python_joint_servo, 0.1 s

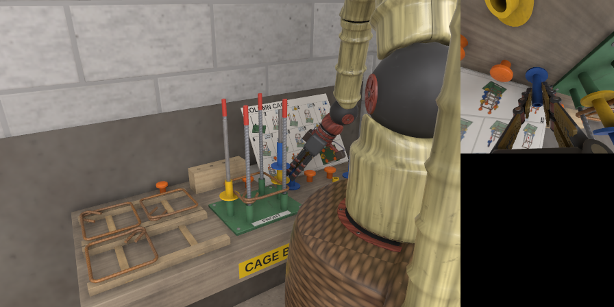R joints 62 27 47 84 80 32 -141, 435 -451 59, 57 5 -82, -9 100 -1, 21. Torso joints 223. Base. Camera -25 481 518, 58 -74 -35, -80 -60 -5
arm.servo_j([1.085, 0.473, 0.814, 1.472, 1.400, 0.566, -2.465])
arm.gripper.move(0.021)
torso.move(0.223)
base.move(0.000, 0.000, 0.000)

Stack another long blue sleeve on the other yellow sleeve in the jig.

arm.servo_j([1.084, 0.473, 0.813, 1.473, 1.398, 0.566, -2.463])
arm.gripper.move(0.000)
